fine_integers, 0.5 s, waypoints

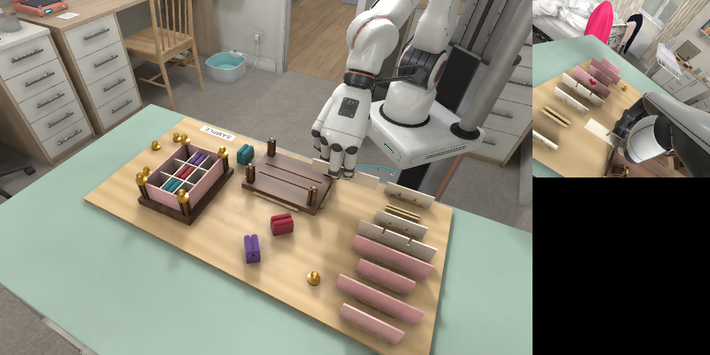R 476 271 104, -9 -6 -99, 74 67 -11, 0, tips 21 56 176, 34 76 178, 9 77 178, -14 60 80, -31 59 72. Camera 853 740 632, -25 -67 -70, -94 35 1
47566,27095,10432,-12521,-28152,1438,0,2135,5638,17607,3415,7626,17800,879,7694,17786,-1398,6018,7999,-3091,5895,7244

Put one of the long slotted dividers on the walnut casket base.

54896,19882,9653,-12428,-27915,2501,0,2332,7012,17157,3232,6870,17525,813,7060,17490,-1440,5974,8011,-3037,5893,7236
